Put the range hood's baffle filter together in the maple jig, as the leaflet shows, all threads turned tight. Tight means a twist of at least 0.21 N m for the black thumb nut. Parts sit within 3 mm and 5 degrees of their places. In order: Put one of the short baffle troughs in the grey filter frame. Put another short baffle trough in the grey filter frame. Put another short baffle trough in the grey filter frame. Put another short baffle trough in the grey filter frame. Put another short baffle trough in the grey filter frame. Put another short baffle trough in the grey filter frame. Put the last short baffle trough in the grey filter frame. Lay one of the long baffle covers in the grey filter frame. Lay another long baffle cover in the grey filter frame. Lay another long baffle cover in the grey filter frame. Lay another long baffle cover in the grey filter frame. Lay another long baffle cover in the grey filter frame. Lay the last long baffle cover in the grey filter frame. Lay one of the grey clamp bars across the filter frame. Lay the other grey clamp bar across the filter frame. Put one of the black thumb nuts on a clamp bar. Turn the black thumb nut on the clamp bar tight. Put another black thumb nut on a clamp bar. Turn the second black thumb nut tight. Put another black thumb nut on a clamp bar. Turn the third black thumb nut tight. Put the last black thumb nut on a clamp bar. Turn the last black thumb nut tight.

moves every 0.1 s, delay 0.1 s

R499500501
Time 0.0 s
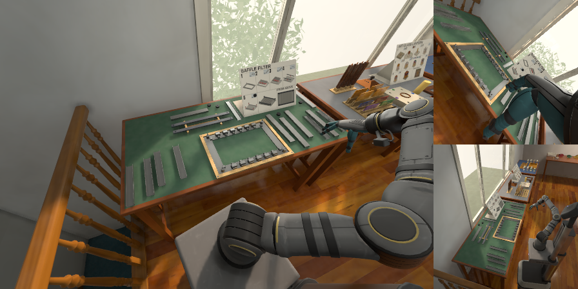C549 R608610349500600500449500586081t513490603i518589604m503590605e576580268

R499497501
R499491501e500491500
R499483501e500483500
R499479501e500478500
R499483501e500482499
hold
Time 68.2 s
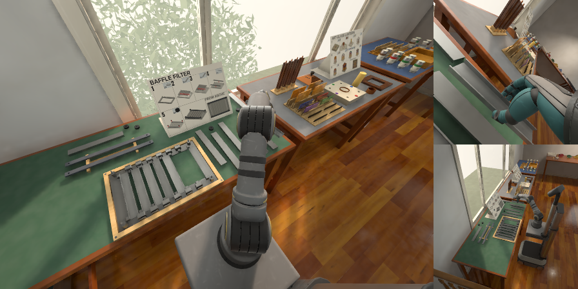C549 R565646413500600500583500555030t513516604i518558605m503559605e524569327

R431499458e472473465
R430500458499501500500e477477466
R430500458
R430500459499501500500
R430500459
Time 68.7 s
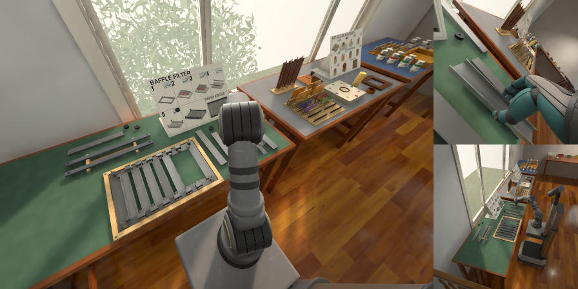C549 R535644396500600500584500554030t513516604i518558605m503559605e511556311

R430500459500501500500
R431500459500501500500
R431500458
R431500458499501500500
R430499459
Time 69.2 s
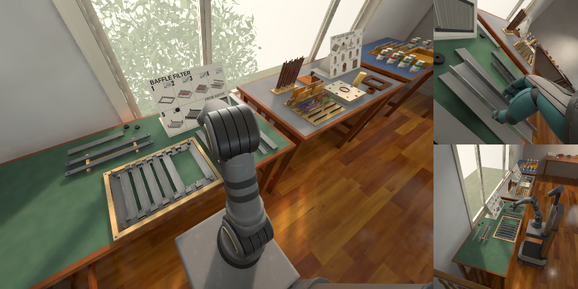C549 R510644381500600500584499554030t513516604i518558605m503559605e507553302

R430499459499501500500
R430499459
R431500459500501501500
R434502461
R439504464
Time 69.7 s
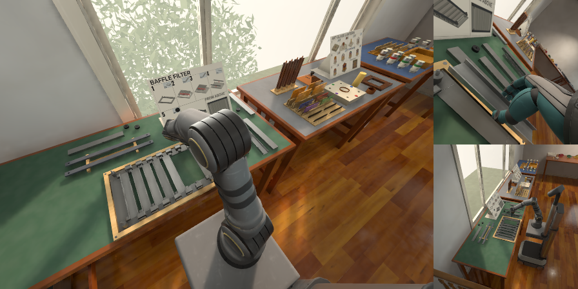C549 R480644363500600500585500552030t513516604i518558605m503559605e500553297

R449510469499501500500
R460516476
R474519485
R487518492
R495513497
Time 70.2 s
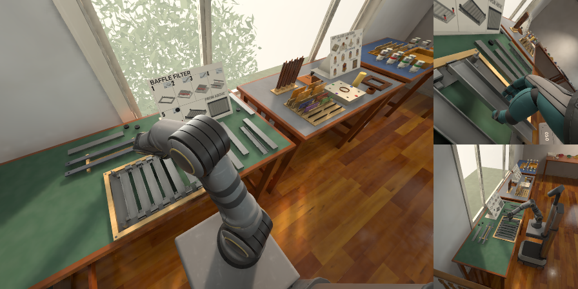C549 R463649353501600500586500552030t513516604i518558605m503559605e492557298

hold
hold
hold
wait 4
R502501502500501500500
R502503504500502500500
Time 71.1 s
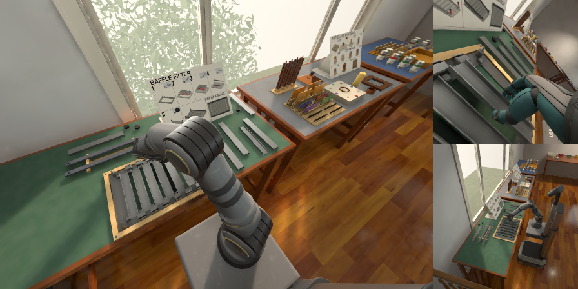C549 R462652352500600500586500552030t513516604i518558605m503559605e491558299

R502506504
R501508503
R501510502500501500500
R501512501
R501512501
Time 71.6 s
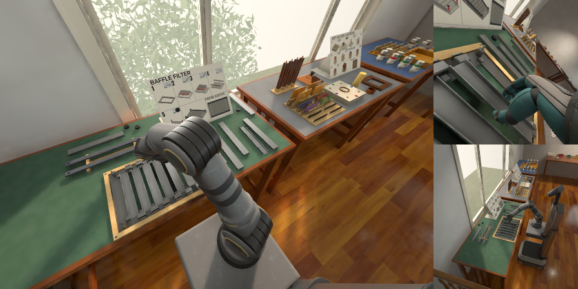C549 R462654353500600500587500550030t513516604i518558605m503559605e490559300

R501511500
R501507500
R501505500t501508499i500494499m500498500
R500503501t500503500i500498500m500499500
R500502501t500499500i500501500m500501500
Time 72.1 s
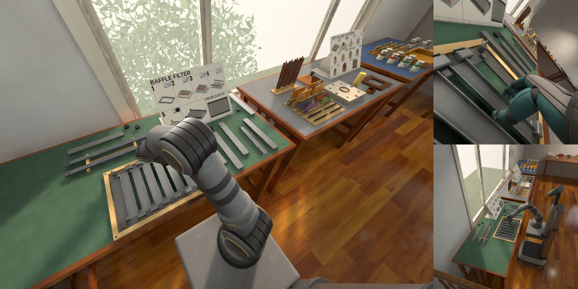C549 R462658353500600500587500550030t513516604i518558606m503559605e488561301

Rt500499500i500501500m500501500
Rt500498500i500502500m500502500
Rm500502500
hold
hold
Rt500498500
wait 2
R501491500
R502482501t501496500i500502500m500502500
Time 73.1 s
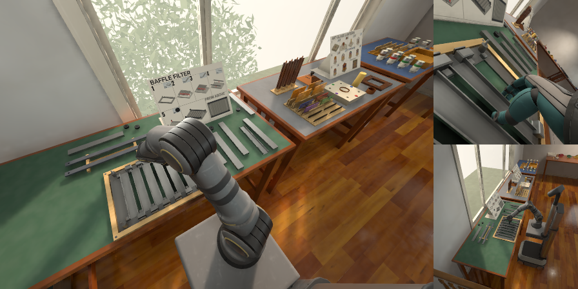C549 R462659353500600500587500550035t513514605i518561606m503562605e488561301

R507469503t500494500i500507500m500505500
R515463508t500498500i500506500
R532466517t500501500
R549474526
R562484533500501500500
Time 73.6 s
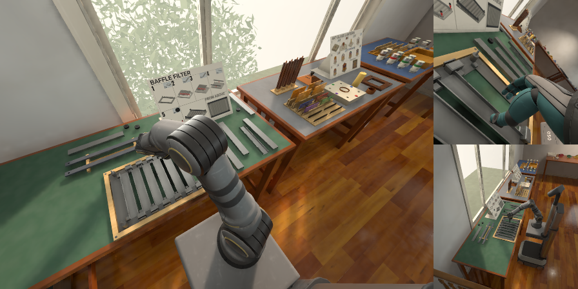C549 R466648356500600500587500550044t513510605i518567606m503567605e494556299

R569492537
R572497538
R574499538
R574500538500501500500
R574500538
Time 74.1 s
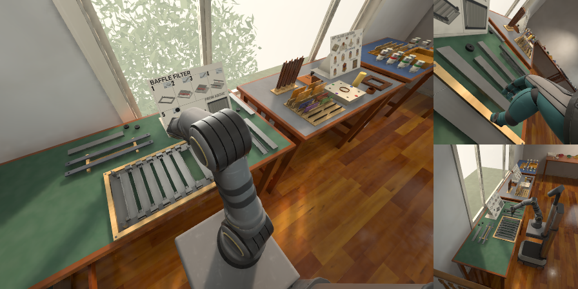C549 R492645369500600500587500549043t513511605i518567606m503567605e503553299

R574500538
R574500538
R574499538501501500500
R574500538
R571501537e517512528
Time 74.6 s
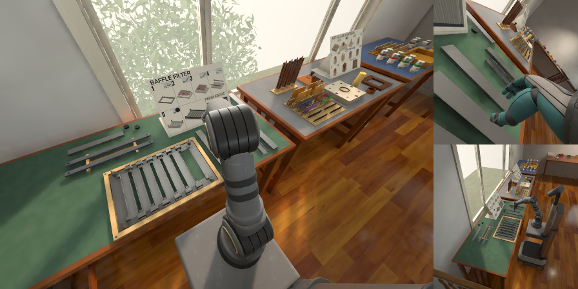C549 R524645386499600499588501548043t513511605i518567606m503567605e509555307

R567504535
R557510529
R545516523
R528519515
R515519508
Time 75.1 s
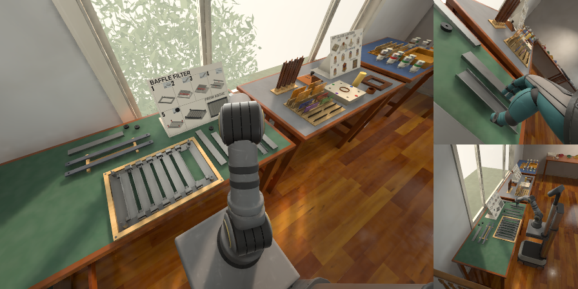C549 R547648398499600500588501547043t513511605i518567606m503567605e515561318

R506513503
hold
hold
R499501500
hold
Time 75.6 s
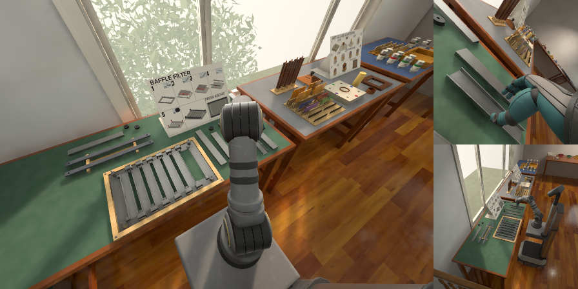C549 R550652399499600500588500548043t513511605i518567606m503567605e515562320

hold
hold
R500504500
R499508500500501499500
R499513500
R499516500
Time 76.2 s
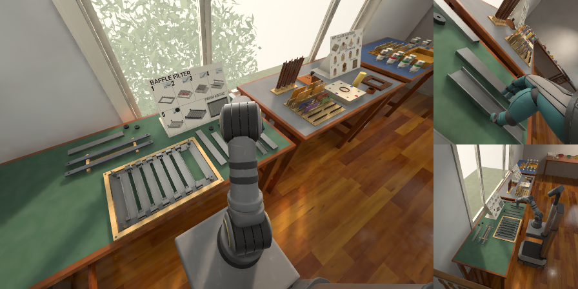C549 R549653399500600500588500547043t513511605i518567606m503567605e514563320

R500516500
R500515500t500503500i500497500m500497500
R500511500t500506500i500494500m500495500
R500508500m500495500
Rt500505500i500493500m500495500
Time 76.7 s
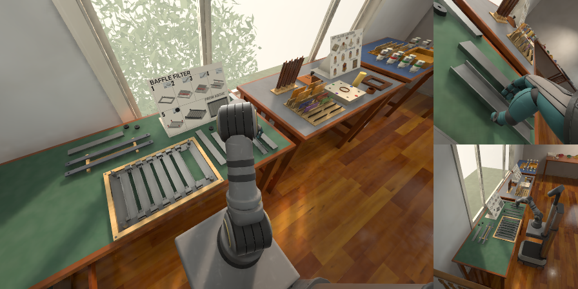C549 R549659399500600500588500547036t513515605i518563606m503564605e513566323

Rt500504500i500493500m500495500
Rt500499500i500498500m500494500
Rt500503499i500496499m500499499
Rt500509498i499495498
Rt500513498i499493498m501499499
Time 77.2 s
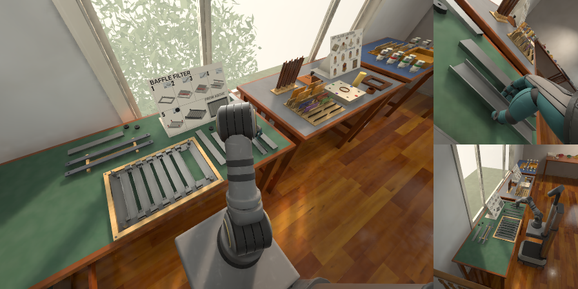C549 R549660399500600500588500547030t513516604i518559605m503560605e513566323

R500499501
R500491501500499500500t501510498
R499481500500499501500m500497499
R495468498
R488459494
R471461485
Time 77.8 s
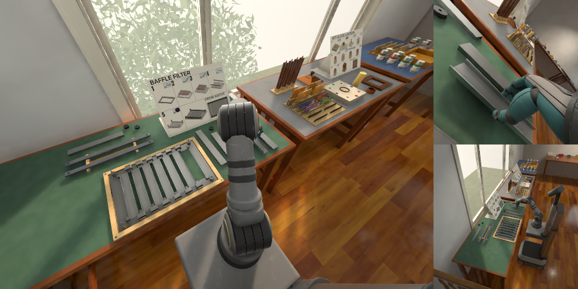C549 R549656399500600500588500547030t513517604i517559605m504560605e514564321

R452470475499499500500
R438482468
R430491463
R427496461500499500500
R425498461
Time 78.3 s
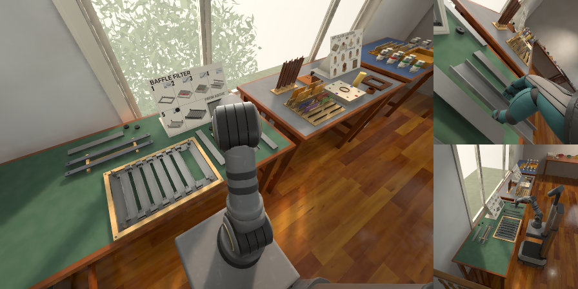C549 R531645390500600500588500548030t513517604i517559605m504560605e510556309

R425500460500498500500
R425500461
R425500460
R425500461499499500500
R428501462
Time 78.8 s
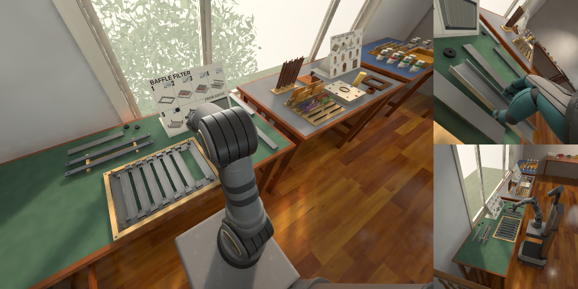C549 R502644374500600500587500550030t513517604i517559605m504560605e505552300

R432503464499499500500e484504498
R442509469
R454515475
R470519484
R484519492500499501500
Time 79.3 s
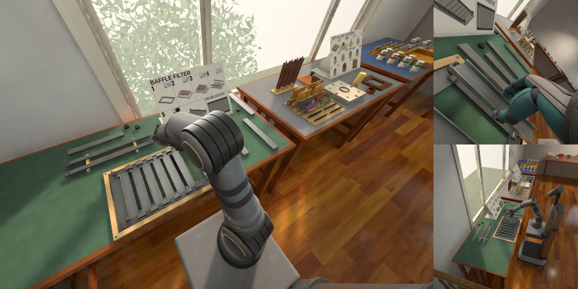C549 R475647360500600500586500551030t513517604i517559605m504560605e497555299

R494514497
hold
hold
hold
hold
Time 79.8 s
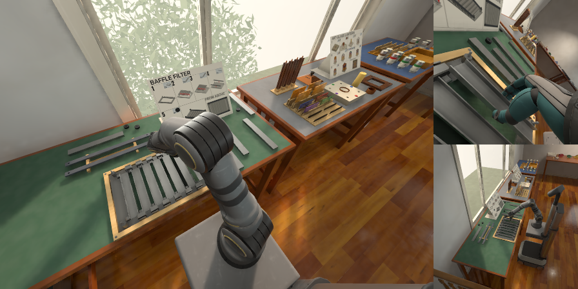C549 R472652359500600500586500551030t513517604i517559605m504560605e495556300

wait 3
R501501502500501500500
R501503503
R502506503500502499500t502510499i500493499m499498500
R501508502
R501510501
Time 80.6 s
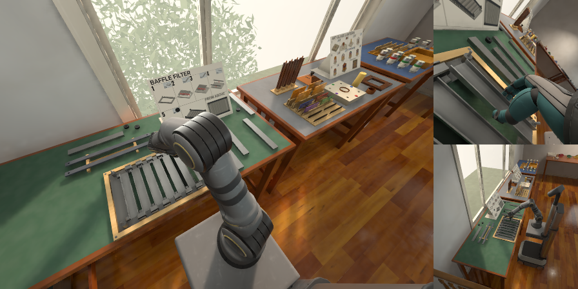C549 R472653359500600500586500550030t513517604i517559606m503560605e495557301

R500512500500500500500
R500512500
R500510500
R501509500
R501508500t500507499i500494499
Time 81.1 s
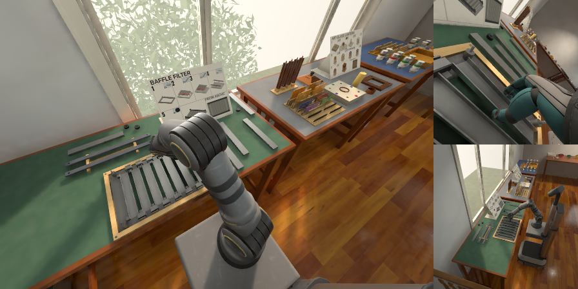C549 R472657359500600500587500550030t514518605i518560606m502560605e492558302

Rt500502500i500498500m500499500
R500504501t500499500i500501500m500501500
Rt500499500i500501500m500502500
R500501501t500498500i500502500m500503500
Rt500498500i500503500m500503500
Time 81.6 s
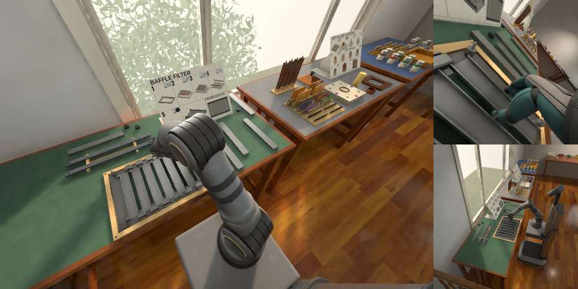C549 R472659359500600500587500550033t514516605i518561606m502562606e492559303

Rt500498500
Rt500498500
Rt500497500
hold
hold
R498498498507499490500t500495500i500502500m500501500
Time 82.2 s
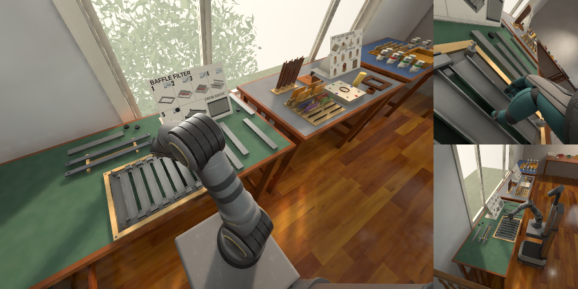C549 R473659359500600500587500550037t514515605i518564606m502564606e492559303

R496497497512499482500
R495497497512499482500t500494500
R496499498508499488500t498499500i500494500m501496500
Rt498499500i500492500m501494500
Rt498499500i500492499m501494500
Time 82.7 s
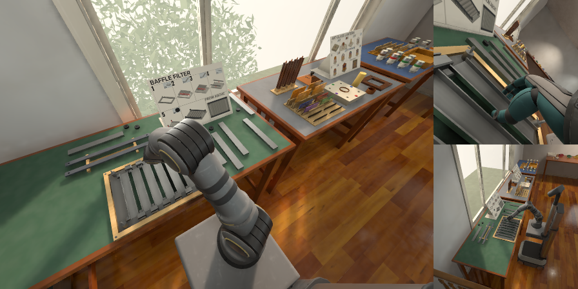C549 R472658359516598511585481550035t514516605i518564606m503564606e486562302

Rt499500500i500496499m500499500
Rt499504499i500494498m500499499
Rt500509498i500492498m500498498
Rt500510498i500491498m500496499
hold
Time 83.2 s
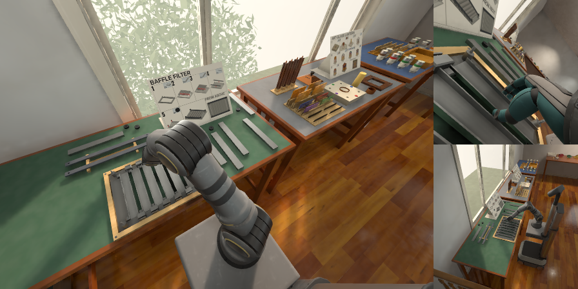C549 R472658359518598512584479550030t514518604i518560606m503561605e485562302

Ri499491498
hold
hold
R499499500500500499500
R499497499
R499492499
